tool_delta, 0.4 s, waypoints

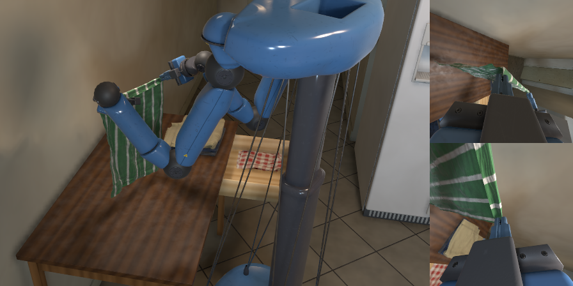R -174 758 1652, -70 51 50, -41 -86 29, 2. L -341 758 1421, -18 57 80, 23 -77 60, 2. Base. Camera 2041, 1 54 84, 100 -3 0

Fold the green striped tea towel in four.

R499496501499500500499 L499498500497495470499 B500500500
